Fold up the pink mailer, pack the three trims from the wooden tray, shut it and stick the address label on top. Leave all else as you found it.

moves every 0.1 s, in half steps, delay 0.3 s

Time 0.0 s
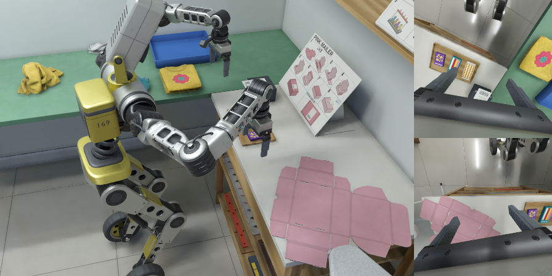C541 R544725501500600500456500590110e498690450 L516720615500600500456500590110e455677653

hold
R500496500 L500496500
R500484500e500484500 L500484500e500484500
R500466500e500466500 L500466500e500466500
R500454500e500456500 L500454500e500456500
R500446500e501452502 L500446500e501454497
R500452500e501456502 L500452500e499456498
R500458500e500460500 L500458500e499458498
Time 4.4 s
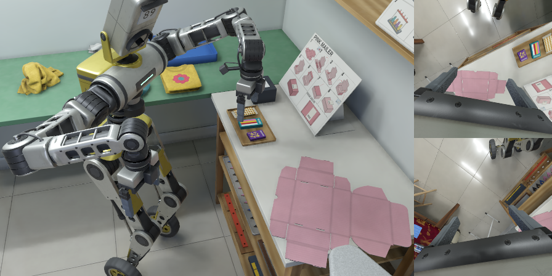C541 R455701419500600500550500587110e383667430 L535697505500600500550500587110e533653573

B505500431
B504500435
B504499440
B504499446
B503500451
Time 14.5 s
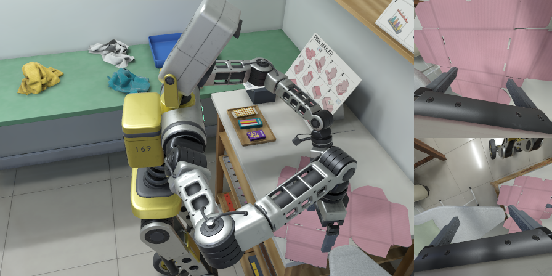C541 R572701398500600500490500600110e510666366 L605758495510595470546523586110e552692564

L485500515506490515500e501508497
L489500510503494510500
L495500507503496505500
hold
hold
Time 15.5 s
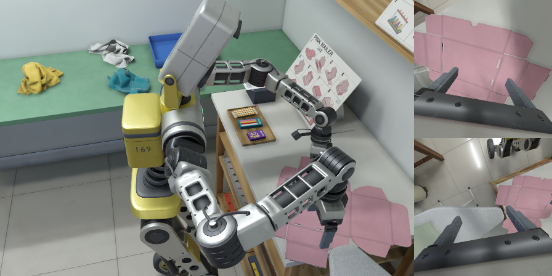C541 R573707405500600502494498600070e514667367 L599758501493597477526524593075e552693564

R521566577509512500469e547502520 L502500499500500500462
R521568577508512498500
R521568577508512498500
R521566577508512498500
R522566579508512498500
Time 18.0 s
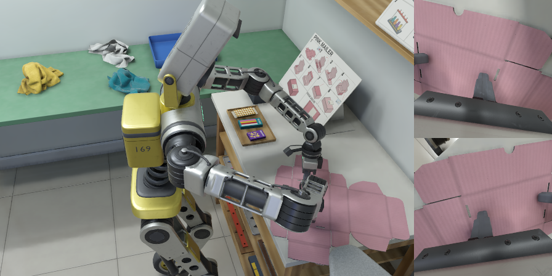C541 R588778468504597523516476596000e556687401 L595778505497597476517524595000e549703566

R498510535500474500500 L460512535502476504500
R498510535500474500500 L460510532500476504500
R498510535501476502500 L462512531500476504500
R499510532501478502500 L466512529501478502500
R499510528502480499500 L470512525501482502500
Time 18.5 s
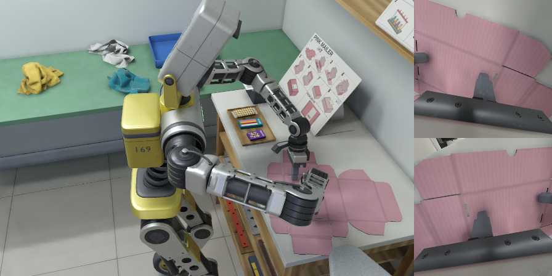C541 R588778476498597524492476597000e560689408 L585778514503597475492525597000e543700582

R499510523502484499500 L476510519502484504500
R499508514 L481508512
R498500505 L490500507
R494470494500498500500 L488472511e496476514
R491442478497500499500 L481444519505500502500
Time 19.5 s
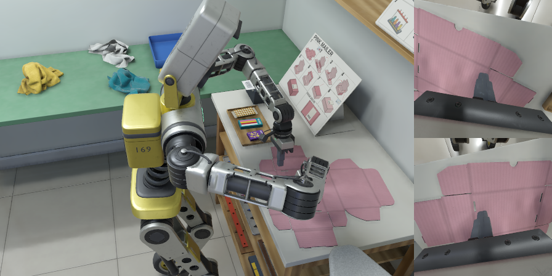C541 R584770472497599516477484596000e559682405 L571770527504599484477516596000e535693595

R469502419482500496500e468498449 L436502559519500506500
R481502451487500498500e479510468 L461502537511500503500
R493500483e494506492
L501500502
hold
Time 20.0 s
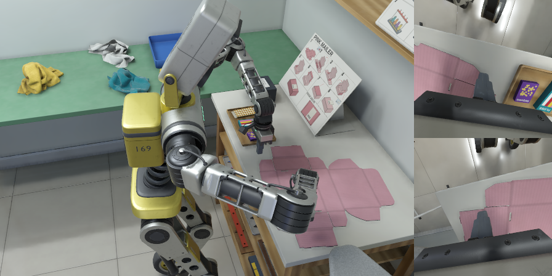C541 R576770451500600501477500597000e551680393 L554770541500600499477501597000e527690604

R500502500
hold
hold
hold
R489500501500508500500 L518500504500508500500
R479500500500518500500 L538500507500518500500
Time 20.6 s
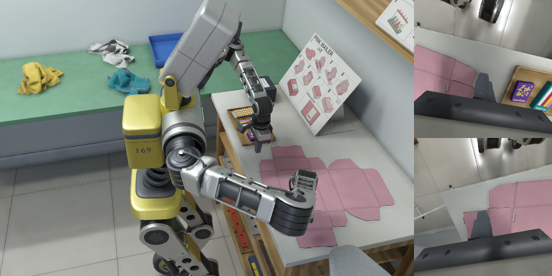C541 R576770451500600500477500597000e551680393 L554770542500600500477500597000e527690604

R477502499500522500500 L545500508500522500500
R478506498500520500500 L540506508500520500500
R486532499500512500500 L526532507500512500500
R496556500 L508556502
R501550502 L500552500
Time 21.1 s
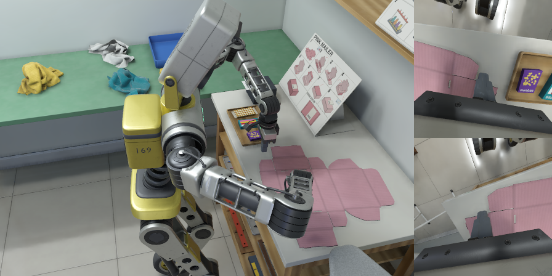C541 R572770451500600500491500600000e550680392 L563770544500600500491500600000e529690602

R499530503 L499530498
R499512507e500520500 L501510493e502506499
R498506510e499520498 L501506488e511498490
R498506513 L501506486500500500500
R499506514503500501500 L500506487
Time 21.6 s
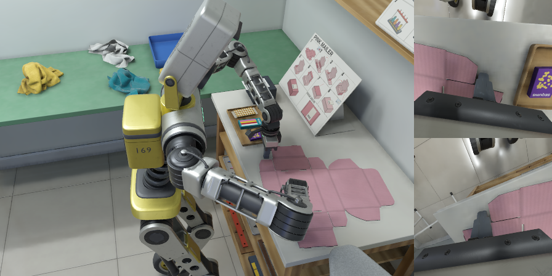C541 R571779451500600499492501600000e552686394 L564779544500600500492500600000e531695600

L501506488
hold
R498502510 L500502491
R498498510 L500498491
R500490509 L501490493
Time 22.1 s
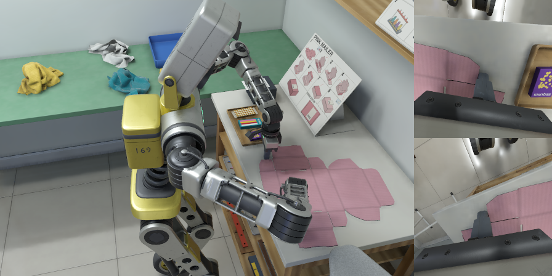C541 R571779452500600499493501600000e552687394 L564779542500600501493499600000e532694599

R500480509 L500480491497500499500
R499470514509500500500 L501470484490500498500
R498466522519500501500 L500466479481500499500
R499460532523500501500 L501462468478500498500
R498464535521498500500 L502466465481500499500
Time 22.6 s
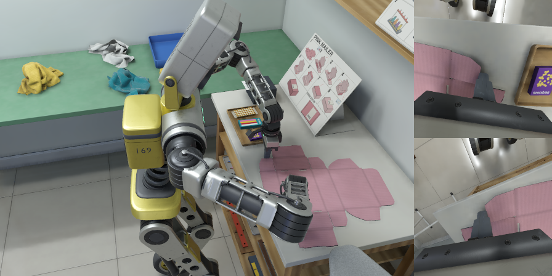C541 R571776453500600500493500600000e552686393 L564776542500600499492501600000e532693599

R500500500509498500500 L499500498491502500500
R504542461496500500500 L496542539503502501500
R503558462486500499500 L497556538514500501500
R501548486481500499500 L499548514519498501500
R499528512 L501528488512500501500e530506471
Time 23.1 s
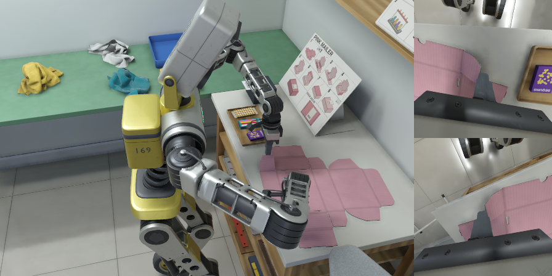C541 R571774453499600509493491599000e548686388 L564774542501600491493509599000e527693603

R500504525 L501506477
R498492526513498500500 L501492472487500500500
R500476518525498500500 L502476483474500498500
R500456521533500503500 L500456479467500497500
R497448529536500504500 L500448470465500498500
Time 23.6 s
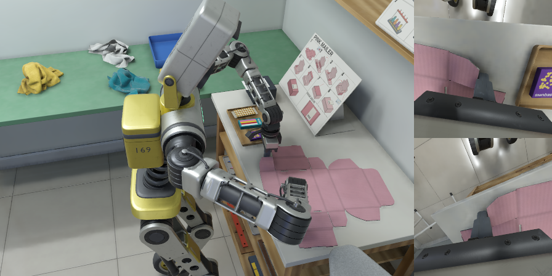C541 R571779454500600503493497600000e551688393 L564779541500600498492502600000e531694599

R497454542533500503500 L503454458467500497500
R496464556528500501500e497494495 L505464445471500497500
R496480565518500500500 L505480436482500500500e522502482
R497496567 L505496432494500501500
R497516563 L505516436
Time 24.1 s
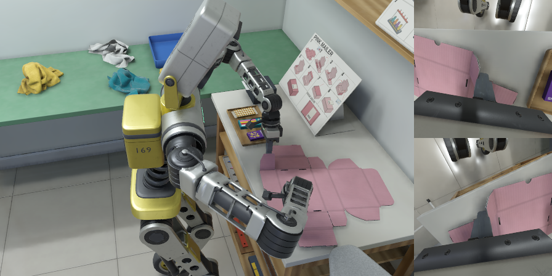C541 R570768463498595531493468595000e545687385 L565768532503595469493532595000e525693605

R495530555 L503530446
R497536542 L501538459
R498538530 L502538470
R499536516 L501536484
R499528507 L501528493
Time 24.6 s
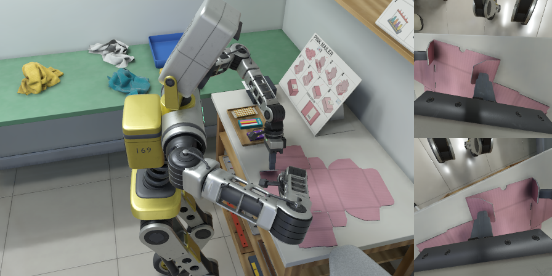C541 R569772479498594534493466594000e554690397 L566772516502594466493534594000e534697596

R499516503 L499516498
R500504500 L500502500
R500466496 L500468504
R503428489 L503428510e492458520
R519414481496500500500 L517414520504500500500e497444515
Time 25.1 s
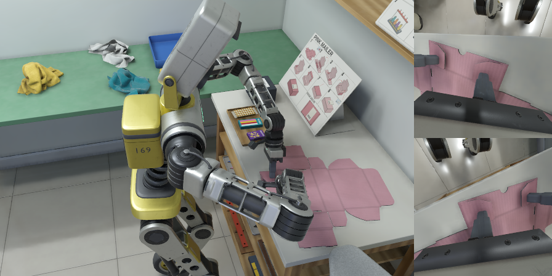C541 R569777481498594534493466594000e555693399 L566777514503594466493534594000e536700593

R540430472491500500500 L536428533509500500500e499456507
R566462463487500500500 L561462547512500501500e504476498
R583488456484500499500 L576490555514500501500e513486486
R591502454484500499500 L583502558517500502500
R591504454484500499500e517500527 L585504557517500502500
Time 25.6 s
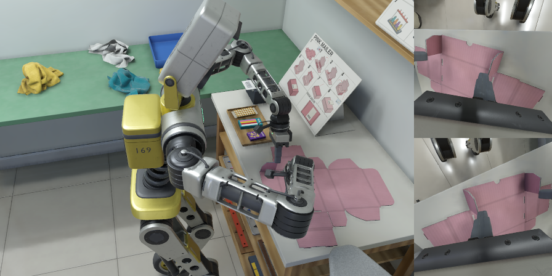C541 R575761476498595530493470595000e553685396 L572760519502595470493530595000e535691596

R591502454484500499500e517494532 L585502557516500501500
R591504454483500498500 L583506558518500500500
R593504453483500498500 L585504559518500500500
R588508456483500498500 L584506555516500501500
R564538464483500498500 L562538544516500501500
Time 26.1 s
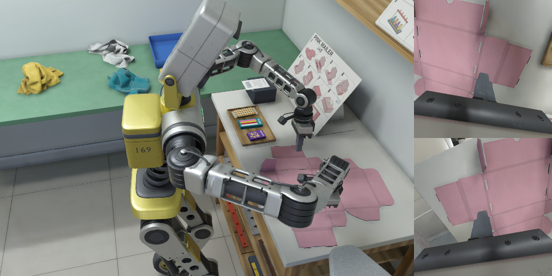C541 R602761463498599513493486599000e558684404 L596761537500599487492513599000e541689588

R543560475485500497500 L538560530515500499500
R522546486490500498500 L517546516511500499500
L507516505
R500502500
hold
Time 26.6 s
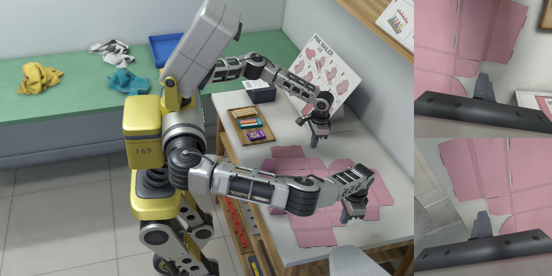C541 R617769455499600501492499600000e562689414 L610769547499600499493501600000e547694577

hold
R500500500
R500516500 L500518500e499502494
R498546501 L500548500
R498558501 L499558498
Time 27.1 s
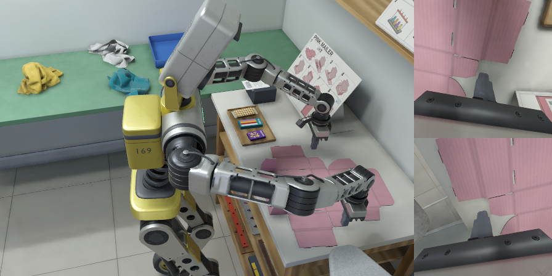C541 R618770454500600500492500600000e562690416 L611770547500600500493500600000e548695576

R499544503 L499542498
R500518504 L500518496
R500506509 L500506491
R500506513500500500500 L501506488
R499506516 L501506488
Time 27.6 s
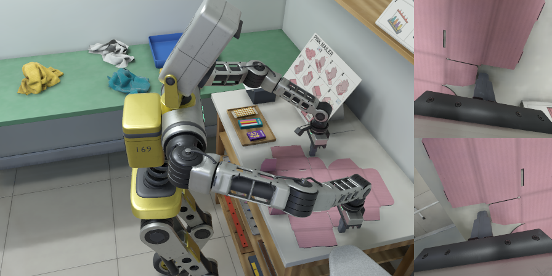C541 R618779455500600500492500600000e562695419 L611779547500600500493500600000e548700572

L501506488
R498506510
R498504510 L501504488
R498500510 L501500488
R499494507 L499494489
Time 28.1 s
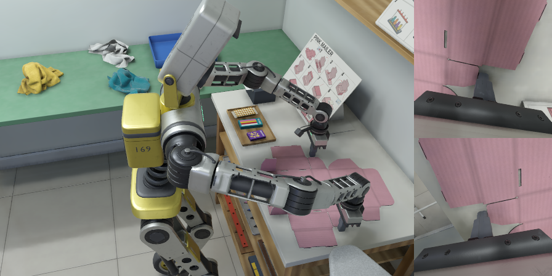C541 R618779456500600499493501600000e563696420 L611779546500600501492499600000e548700571

R499486507 L500486491
R498476513506500499500 L501476488495500498500
R498468517513500500500 L501468481486500499500
R498462526519500501500 L501462472481502499500
R497458538522500502500 L502460461479502500500
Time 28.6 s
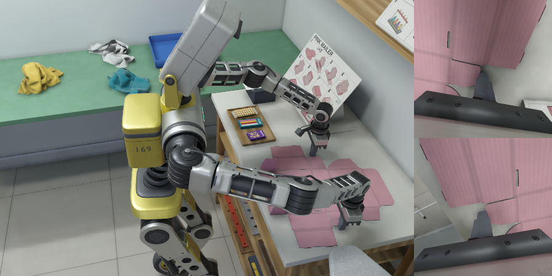C541 R617777457500600500493500600000e562694419 L611777546500600500492500600000e548699573

R498480522 L499482478
R500524479503498501500 L498524522498500501500
R503554458491498500500 L496554540510500502500e496516500
R501554472481500499500 L498554526516500501500e507514478
R500536500483500498500 L499536498516500501500
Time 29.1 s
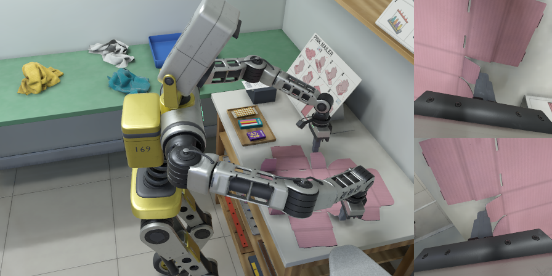C541 R617772458499599510492490599000e561693415 L611772544501600490492510599000e547698576

R500516521 L500518479
R500500525504500500500 L503500476496500500500
R499484523519500501500 L502486478481502499500
R499466516529500503500 L500466482471500497500
R497450524535500502500 L500448475465500498500
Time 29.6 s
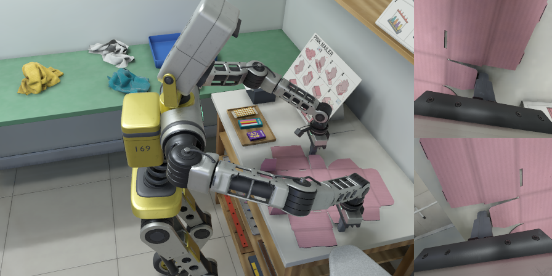C541 R617779457500600501492499600000e562696420 L611779545500600499492501600000e548700571

R496450536535500502500 L504448464465500498500
R498456548532500501500 L504458452468500499500
R496472561523500501500 L504472439477500499500
R497488567 L503488433
R495506568503500501500 L503506433497500499500
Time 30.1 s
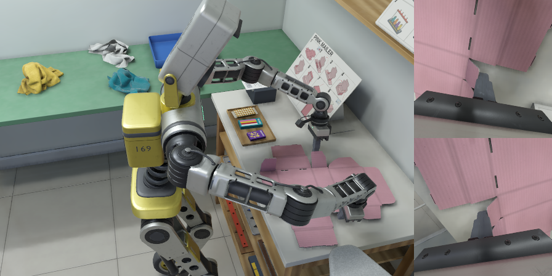C541 R617768465498595530493470595000e560694411 L612768537502595470493530595000e545699579

R496522561 L505524441e516508458
R498534547 L504536452
R498540535 L504538464
R498538522 L499538478
R499534512 L501532488
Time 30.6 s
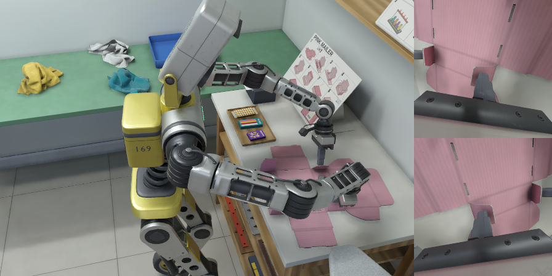C541 R616771482497594534493466594000e562698421 L613771521502594466493534594000e549701570

R500522504 L500522496
hold
R502488499499500498500e503482494 L500502500
R502450495497500495500 L499488503503500501500
R498418488494502485500 L500474504507500501500
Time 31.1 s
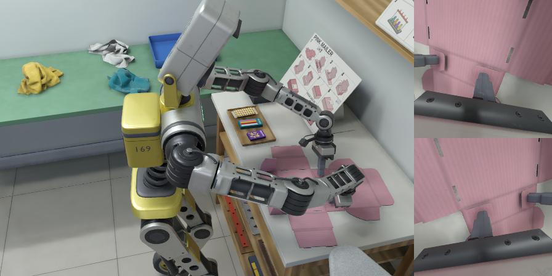C541 R615777485498594534493466594000e562702425 L613777517503594466493534594000e549705565

R482414483491506475500 L498464505511500503500
R460436480490506469500 L498466505514500504500
R435466480489506467500 L499468507515500503500
R417486480488506468530 L499466507515502503530
R411492481488506468500 L499466507513502502500
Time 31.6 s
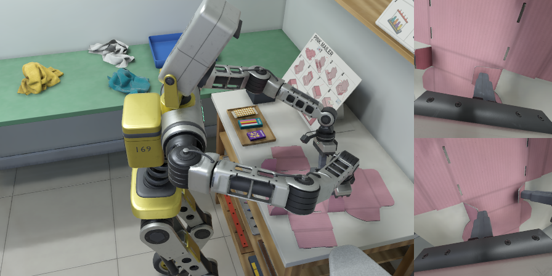C541 R612760481516595528491473596000e561685412 L613771518501596473492527596000e550700565

R413490481489506467500 L500468509513500502500
R414490482489506467500 L502468512515500503500
R414490482488506465500 L508472516515500503500
R415490481488506465500 L516482521515500503500
R417500485488506465500 L521492527515500503500
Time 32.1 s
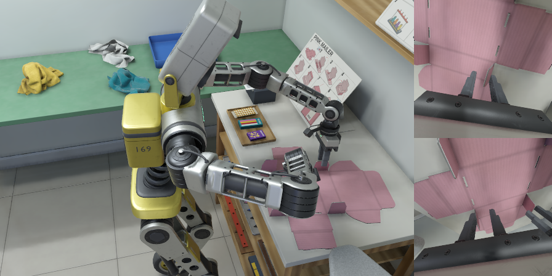C541 R591757476543588518489485598030e557676403 L613763520498599485493515599030e552695564

R421520488488506465500 L524500528514500504500
R440524493491504475500 L518504522511500503500
R472512499496502488500
R495502498
hold
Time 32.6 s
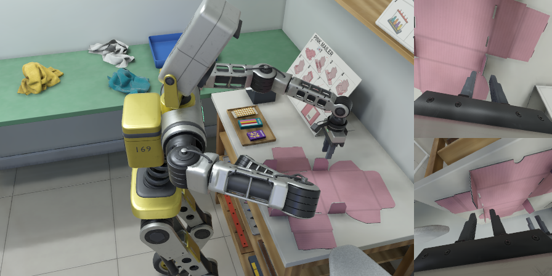C541 R567759471571571506492499600030e561688412 L618759527494600499492501600030e554693552

hold
L500500500
hold
R499500494500502500500 L502500490500502500500
R498504488 L502504483500504500500
R499522489 L501522486
R501538497e501518515 L500542496
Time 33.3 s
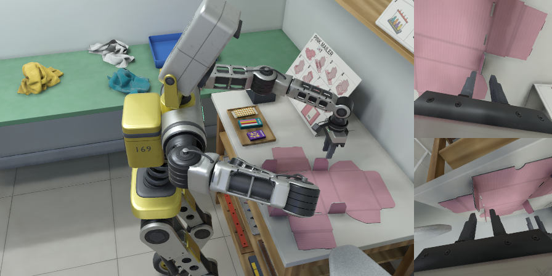C541 R567759471572570505493500600030e561689413 L618759527494600500492500600030e554693550

R499548503e512504539 L497552499
R500544500e514490552 L496548502
R501526497e509488538 L498530501
hold
hold
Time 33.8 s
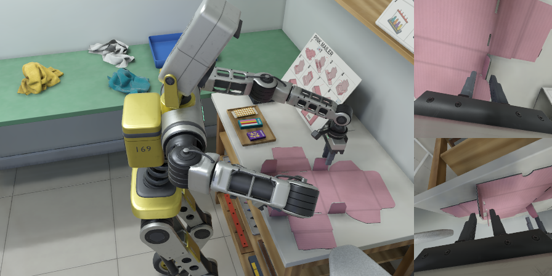C541 R567767470572570505493500600030e563690418 L618768525494600500494500600030e553699544

R500500500500500500470 L500498500500500500470
hold
hold
hold
hold
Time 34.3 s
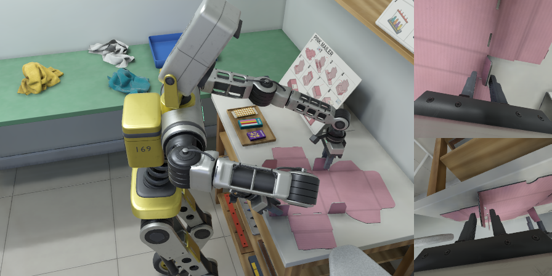C541 R567769469572569505494500600013e563689420 L618771525494600500494500600002e553699544

hold
L502500499501500497500
R503498501498500510500 L502498499502500490500
R507496501499500519500 L498496501501500481500e503474582
R507496501499500523500 L493494504500500479500
R509496500499500528500 L488494504500500475500
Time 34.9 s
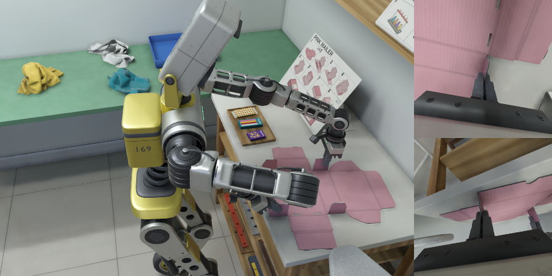C541 R567769469570571504494500600002e563688420 L618770525497600500494499600002e553699548

R512494501497500533500e486474460 L489492501500500470500
R516494501498500535500e484478457 L487490500501500468500
R517494502499502537500e487482466 L486490499503500467500
R517494502499502537500e489490474 L483492498500502466500
R519496501498502535500e493494488 L483494498500502466500
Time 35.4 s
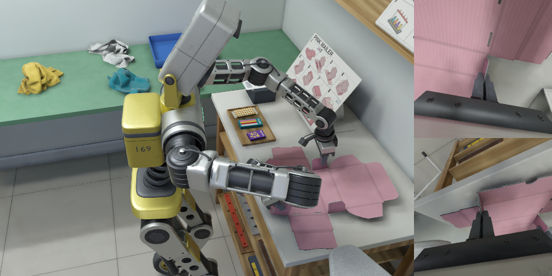C541 R569768470551586503493501600002e561680413 L616768525520598502493500600002e552692565

R520498503498502535500 L481494499501502468500
R522498502498502535500 L480496497502502470500
R522500502498502535500 L480498497502502470500
R522502502500502534500 L479500495501504468500
R520504503499502532500 L479502495499504469500e491522516
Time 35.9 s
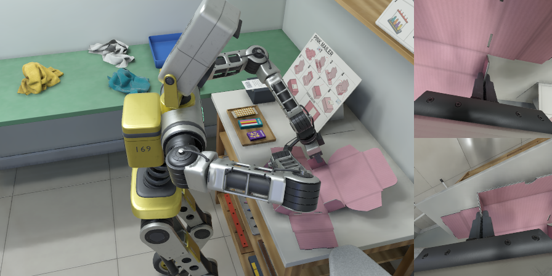C541 R574766470514599500493500600002e559676407 L611766526553585505492499600002e547687577

R520506503497502533500 L479504495500502470500e492526511
R515506503499502523500 L484504495500502479500e496520505
R509504504
hold
R504504503
